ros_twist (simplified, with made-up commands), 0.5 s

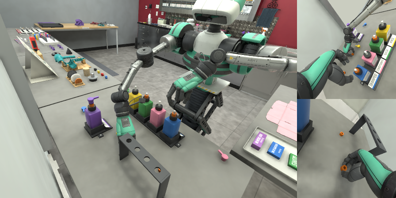R 618 20 18, 0 0 -100, 35 94 0, 16, tips 15 29 125, 24 60 125, 6 60 125, -10 40 66, -22 39 60. L 435 116 231, 0 0 -100, -86 51 0, 44, tips 16 -17 124, 24 -76 126, 6 -76 125, -10 -40 66, -21 -39 60. Base. Camera 901 392 561, -61 -59 -53, -73 68 8

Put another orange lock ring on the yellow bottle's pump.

right_twist: {linear: {x: -0.017, y: -0.018, z: 0.087}, angular: {x: 0.00, y: 0.00, z: 0.00}}
right_gripper: {position: 0.000}
right_thumb: {thumb_x: 0.001, thumb_y: 0.013, thumb_z: -0.004}
right_index: {index_x: -0.001, index_y: -0.003, index_z: -0.002}
right_middle: {middle_x: 0.000, middle_y: -0.008, middle_z: -0.002}
right_ring: {ring_x: 0.000, ring_y: -0.001, ring_z: -0.011}
right_little: {little_x: 0.001, little_y: 0.001, little_z: -0.007}
left_twist: {linear: {x: 0.000, y: 0.000, z: 0.000}, angular: {x: 0.00, y: 0.00, z: 0.00}}
left_gripper: {position: 0.043}
left_thumb: {thumb_x: 0.000, thumb_y: 0.000, thumb_z: 0.000}
left_index: {index_x: 0.000, index_y: 0.000, index_z: 0.000}
left_middle: {middle_x: 0.000, middle_y: 0.000, middle_z: 0.000}
left_ring: {ring_x: 0.000, ring_y: 0.000, ring_z: 0.000}
left_little: {little_x: 0.000, little_y: 0.000, little_z: 0.000}
cmd_vel: {linear: {x: 0.000, y: 0.000}, angular: {z: 0.000}}
